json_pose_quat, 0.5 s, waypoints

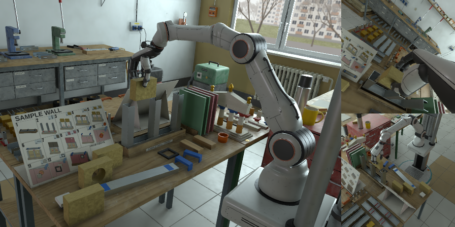R 828 -65 368, -1 0 -100, 100 -9 -1, 41, tips 21 34 176, 33 96 178, 9 96 178, -14 61 79, -31 59 72. Base. Camera -141 936 759, 56 -74 -36, -77 -63 9
{"arm": {"position": [0.828, -0.065, 0.368], "rotation": [0.001, -0.740, -0.673, 0.004], "gripper": 0.041, "thumb": [0.021, 0.034, 0.176], "index": [0.033, 0.096, 0.178], "middle": [0.009, 0.096, 0.178], "ring": [-0.014, 0.061, 0.079], "little": [-0.031, 0.059, 0.072]}, "base": [0.000, 0.000, 0.000]}

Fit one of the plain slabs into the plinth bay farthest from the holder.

{"arm": {"position": [0.827, -0.061, 0.353], "rotation": [-0.034, -0.739, -0.672, 0.025], "gripper": 0.026, "thumb": [0.022, 0.048, 0.173], "index": [0.033, 0.089, 0.176], "middle": [0.008, 0.089, 0.176], "ring": [-0.014, 0.062, 0.079], "little": [-0.030, 0.059, 0.073]}}
